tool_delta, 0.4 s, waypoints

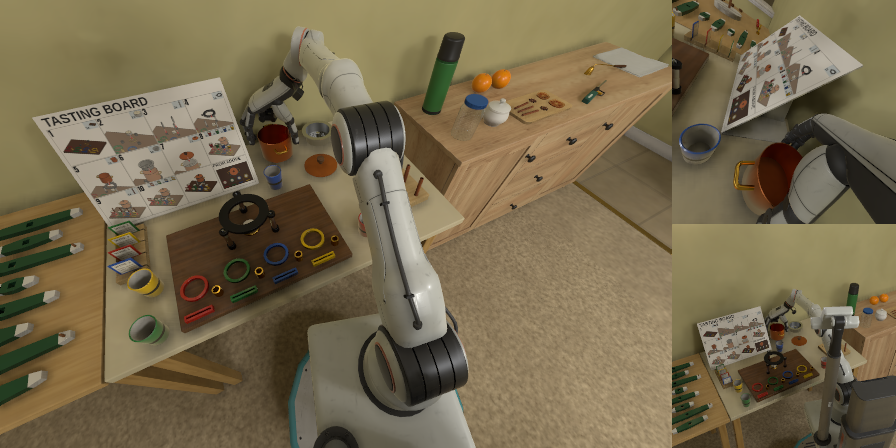R -205 548 729, 0 100 0, -100 0 6, 122, tips 21 -5 176, 33 138 178, 9 138 178, -14 57 94, -30 56 85. Base. Camera 614, 0 82 57, 100 0 0

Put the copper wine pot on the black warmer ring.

R500500500500500500491t500506500i500496500m500495500r500500500l501500500 B500500500
